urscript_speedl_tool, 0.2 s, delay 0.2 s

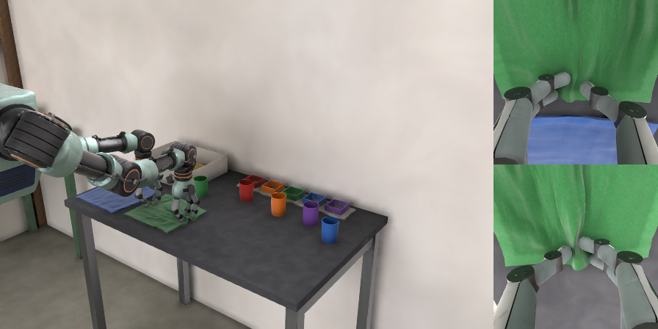R -220 824 1533, -4 100 4, 64 -1 77, 14, tips 0 -13 146, 12 11 147, -12 24 147. L -359 825 1647, 4 100 -3, -64 0 -77, 19, tips 0 14 146, 12 -15 147, -12 -30 146. Base. Camera 844, 0 38 92, 100 1 0

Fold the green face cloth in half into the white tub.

speedl(in_tool([0.000, 0.000, 0.000, 0.00, 0.00, 0.00]), a=5) # right
rq_move(255) # right
set_thumb([0.000, -0.005, 0.002]) # right
set_index([0.000, -0.008, 0.002]) # right
set_middle([0.000, 0.000, 0.000]) # right
speedl(in_tool([0.000, 0.000, 0.000, 0.00, 0.00, 0.00]), a=5) # left
rq_move(254) # left
set_thumb([0.000, -0.020, -0.002]) # left
set_index([0.000, 0.014, -0.003]) # left
set_middle([0.000, 0.000, 0.000]) # left
set_base([0.000, 0.000, 0.00])
